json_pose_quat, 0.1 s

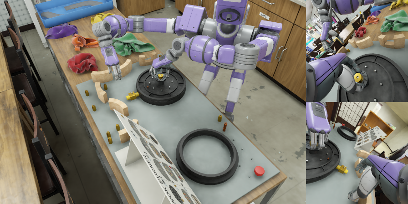R 481 -452 144, 0 0 -100, 71 71 0, 68, tips 15 5 124, 24 88 126, 6 88 125, -10 40 66. L 368 -255 103, -1 2 -100, -32 95 2, 35, tips 15 -22 124, 24 -72 126, 6 -71 125, -10 -40 64. Base. Camera 1281 175 967, -61 -32 -73, -43 90 -4
{"right": {"position": [0.481, -0.452, 0.144], "rotation": [0.001, -0.383, -0.924, 0.001], "gripper": 0.068, "thumb": [0.015, 0.005, 0.124], "index": [0.024, 0.088, 0.126], "middle": [0.006, 0.088, 0.125], "ring": [-0.010, 0.040, 0.066]}, "left": {"position": [0.368, -0.255, 0.103], "rotation": [0.001, 0.160, -0.987, -0.012], "gripper": 0.035, "thumb": [0.015, -0.022, 0.124], "index": [0.024, -0.072, 0.126], "middle": [0.006, -0.071, 0.125], "ring": [-0.010, -0.040, 0.064]}, "base": [0.000, 0.000, 0.000]}

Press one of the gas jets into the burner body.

{"right": {"thumb": [0.015, 0.006, 0.124], "ring": [-0.010, 0.041, 0.065]}, "left": {"position": [0.368, -0.256, 0.104], "rotation": [0.002, 0.346, -0.938, -0.007], "gripper": 0.020, "thumb": [0.015, -0.032, 0.124], "index": [0.024, -0.062, 0.126], "middle": [0.006, -0.062, 0.125], "ring": [-0.010, -0.040, 0.066]}}
